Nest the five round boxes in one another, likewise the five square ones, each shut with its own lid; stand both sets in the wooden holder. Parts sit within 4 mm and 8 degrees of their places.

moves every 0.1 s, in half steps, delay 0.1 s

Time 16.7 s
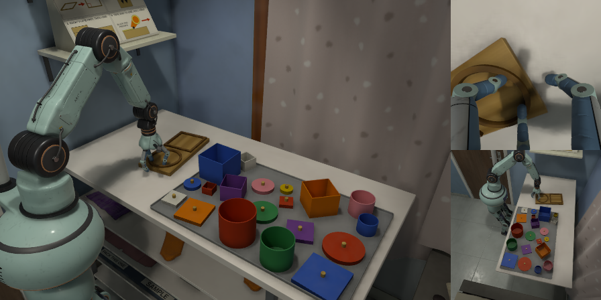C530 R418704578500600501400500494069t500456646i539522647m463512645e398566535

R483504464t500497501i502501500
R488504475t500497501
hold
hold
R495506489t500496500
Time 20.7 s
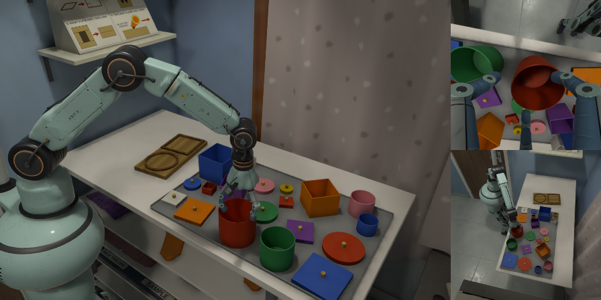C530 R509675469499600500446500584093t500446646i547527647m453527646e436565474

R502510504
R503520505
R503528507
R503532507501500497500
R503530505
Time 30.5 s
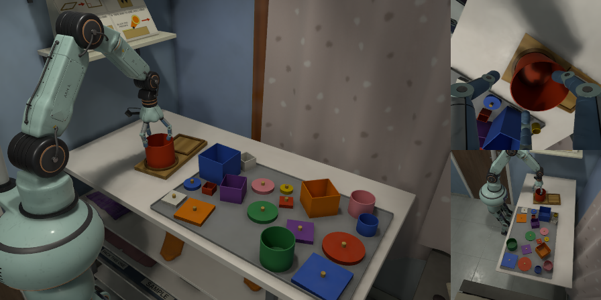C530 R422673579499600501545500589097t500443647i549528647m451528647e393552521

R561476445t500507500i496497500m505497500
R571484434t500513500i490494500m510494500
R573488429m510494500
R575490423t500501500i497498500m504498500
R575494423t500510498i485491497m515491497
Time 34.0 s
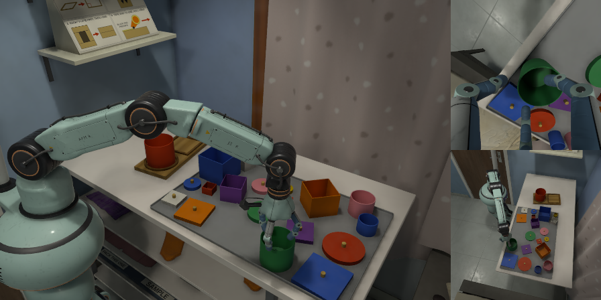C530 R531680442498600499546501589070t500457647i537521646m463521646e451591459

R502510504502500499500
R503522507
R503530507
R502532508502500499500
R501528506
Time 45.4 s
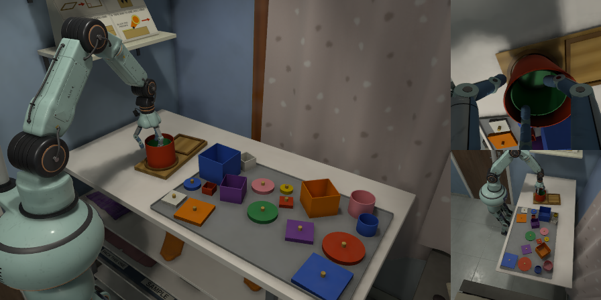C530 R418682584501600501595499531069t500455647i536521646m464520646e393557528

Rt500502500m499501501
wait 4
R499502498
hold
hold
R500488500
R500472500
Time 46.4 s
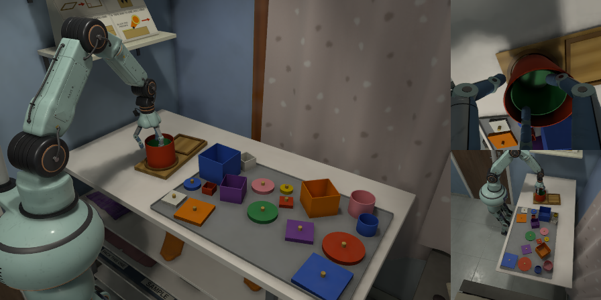C530 R418682584501600501595499531076t500454647i540523647m461523647e393557528

R500456500
R502448499t500494500i505503500m495503500
R515456495t500491500i507504500m492504500
R536474492500502500500t500493500
R565486487500508500500
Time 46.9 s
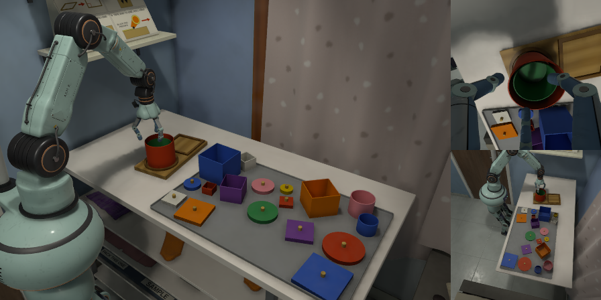C530 R419672584501600501595499531085t500449647i543525647m457525647e391552523

R584492481500516500500i502501500
R584498481498524501500
R576502482498530501500
R568504486500534500500
R560504487500534500500
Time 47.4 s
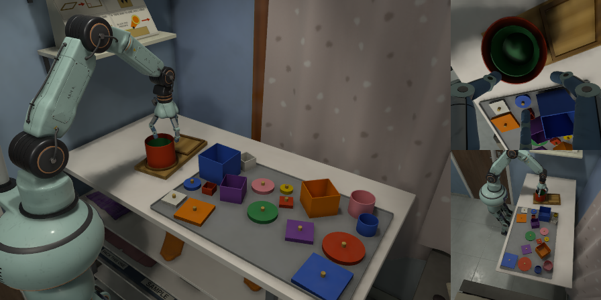C530 R439670579500600500599500514092t500446647i547527647m453527647e400555521

R557504489500534500500
R554506488500534500500
R552506489500534500500
R553506491500532500500
R555508490500534500500
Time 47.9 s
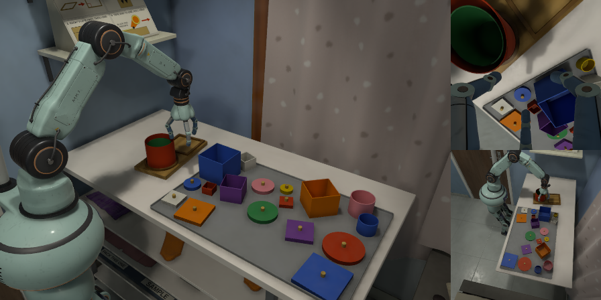C530 R455671576499600500598501482092t500446647i547527647m453527647e408559521

R554510488500534500500
R558510486500532500500
R563510484500532500500
R567510482500532500500
R569508481500528500500
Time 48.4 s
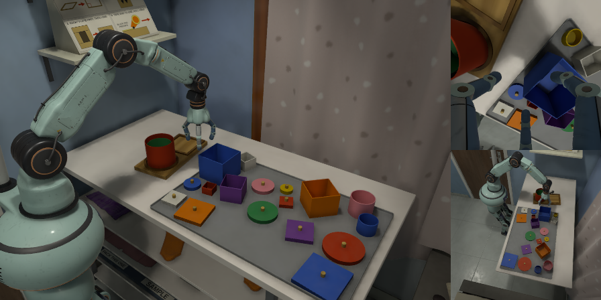C530 R471673573499600500588501452092t500446647i547527647m453527647e417566521

R557508485500516500500
R535506490
R518502496
hold
hold
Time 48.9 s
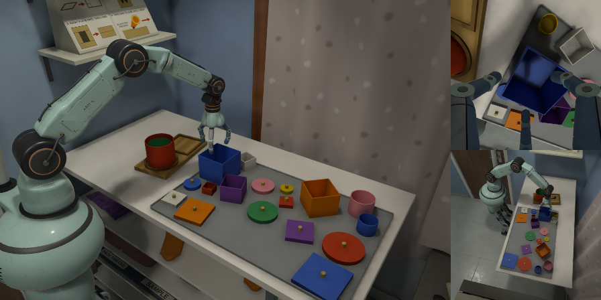C530 R483675569498600500580502441092t500446647i547527647m453527647e424572521

hold
R498508501
R497518504502502499500
R497526504
R497530504
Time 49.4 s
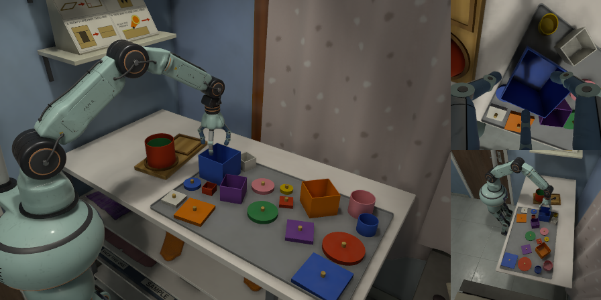C530 R483678570499600501580502440092t500446647i547527647m453527647e424573521

R497528504499500498500
R498520501t500494500i505503500m495503500
R500510500t500493500i506504500m494504500
Rt500494500
hold
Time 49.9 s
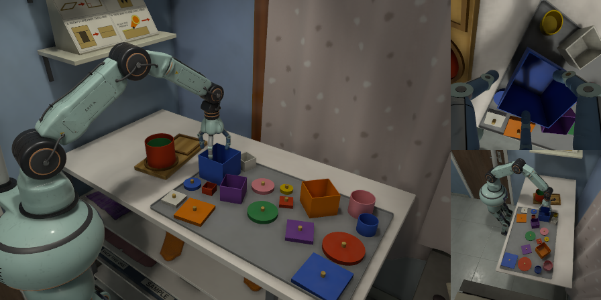C530 R483683570499600501580501440101t500440647i550529647m450529647e425575522

Ri503501500m496502499
Ri504501500m495502499
hold
Ri505501499m495502499
Ri506502499m494502499
Ri507502499
Rm493501499
Ri508502499
Ri509502499m492501499
hold
Ri510502499m491501499
R500496500
R500490500i511502499m490501499
R500484500
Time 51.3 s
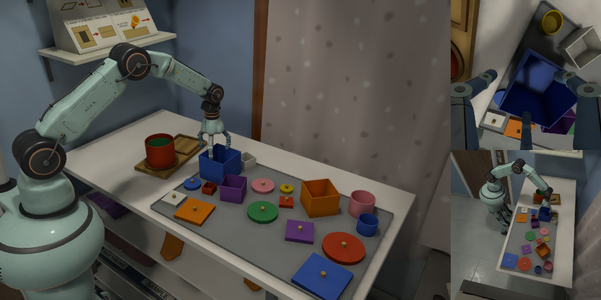C530 R483683570499600501580501440104t500439647i550531647m449531647e425575522

R500480500i512502498m489501499
R500486500
Ri513502498m488501499
Rm487502498
Ri514502498
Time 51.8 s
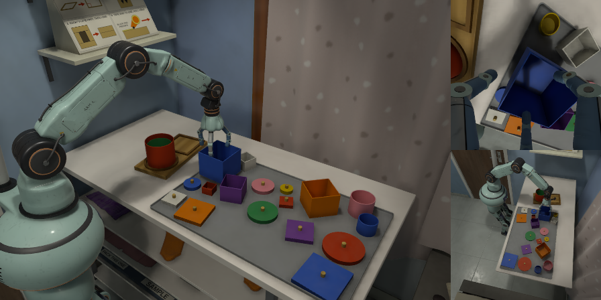C530 R483679570499600501580501440104t500439647i551531647m450530647e424574522

Rm486502498
R496496502i515502497m486502497
R493488508m485502497
R482478524i516502497
R466474549m484502497
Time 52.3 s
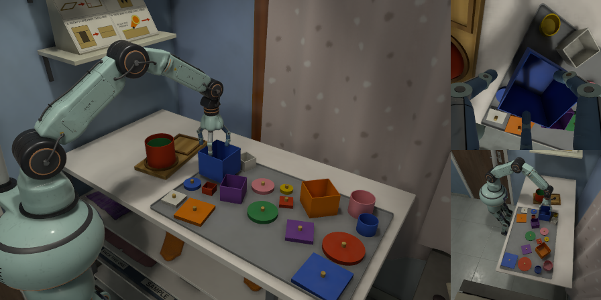C530 R482679571499600501580501440103t500439647i551530647m450530647e424573522

R451474569500498500500i517502497m483503497
R441478583500494500500
R439480588500492500500i518502497m482503497
R438486589499492498500i518503497
R436490590499490498500i519503497m481503497
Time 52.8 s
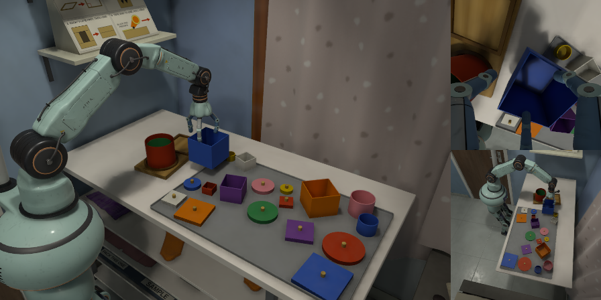C530 R469672590499600500582501443103t500439647i551530647m450530647e416574530

R435496588500490500500m480503496
R432502587500490500500i520503496m480504496
R430506586500492500500
R430506581502494499500i521503496m479504496
R431506574
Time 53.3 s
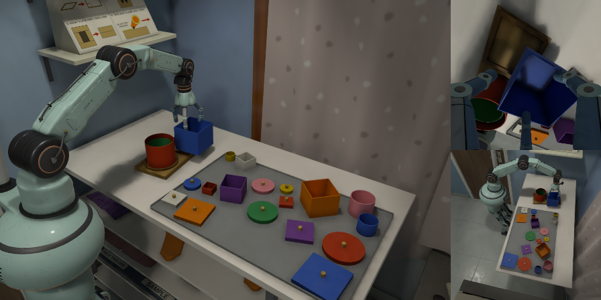C530 R451672614500600499587499450103t500439647i551530647m450530647e408583543

R440504561m478504496
R458504542i522504495m477504495
R476502524
R492500511i523504495m476504495
Ri524504495m476505495
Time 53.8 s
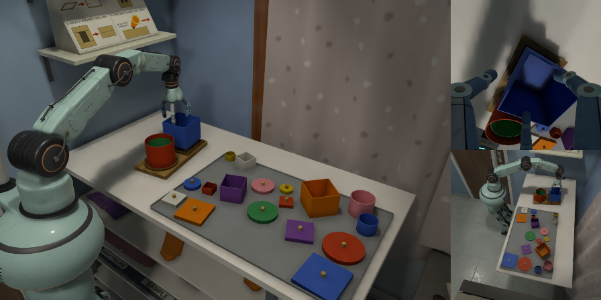C530 R437673628501600500588499452103t500439647i550530647m449530647e402592551

hold
Ri525505495m475505494
R499504498i525505494
R501514497497498499500i526505494m474505494
R501522497
R499524498i527505494
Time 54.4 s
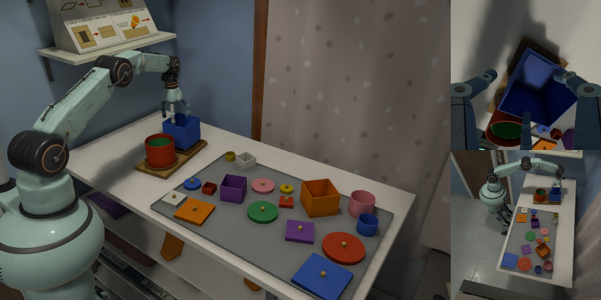C530 R437674628501600499588499452103t500439647i550530647m449530647e402593551

R499516498m473505493
Ri528505493
Rm472505493
Ri529506493
R500500500m471506493
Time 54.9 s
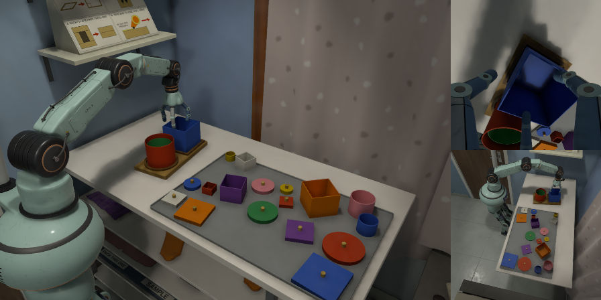C530 R437678628501600499588499452103t500439647i551530647m449530647e402594551

Ri530506492m471506492
R502500499m470506492
R503500501i531506492
R503502501m469506492
R501506502i532506491m469506491
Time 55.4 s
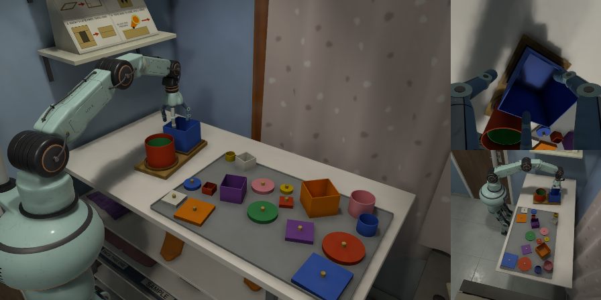C530 R437678628501600499588499452103t500439647i551530647m449530647e402594551

R500506500m468506491
Ri533507491
Rm467507491
Ri534507490m467507490
Rt500502500i528505493m472504493
Rt500505500i504498500m496498500
R502500499t500513500i488491500m512491500
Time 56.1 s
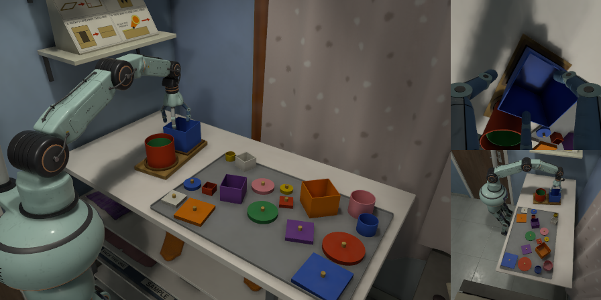C530 R437679628501600499588499452103t500439647i551530647m449530647e402595552

R502498499t500520498i476485497m524485497
R500494500t500521497i470484494m530484494
R500494500t500492500i508506500m492506500
hold
hold
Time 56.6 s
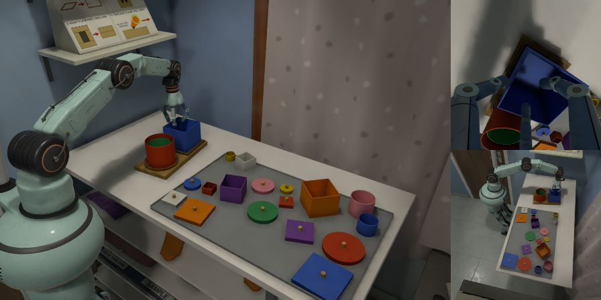C530 R437678628501600499588499452069t500453646i535520646m465520646e402594552

hold
R500498500
R500488500
R502478499t500494500i505503500m495503500
R505468496
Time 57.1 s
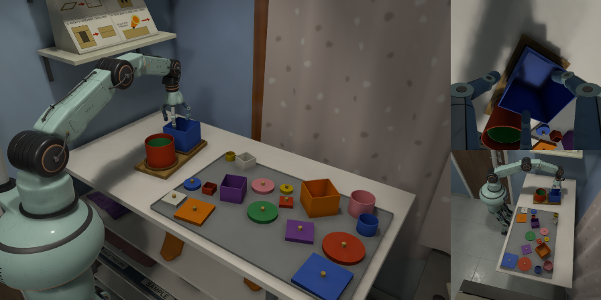C530 R437677628501600499588499452096t500444647i549528647m451528647e402594551

R512464488500502500500
R531468472
R550478455500504500500
R564486444500506500500
R571492438501506502500
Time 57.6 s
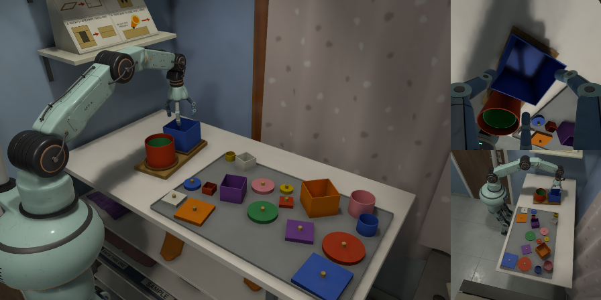C530 R446669620501600499587499450107t500438647i553531647m447531647e405587547

R571504438501508502500
R570514441501508502500
R567520449
R560522459500504500500
R542518472
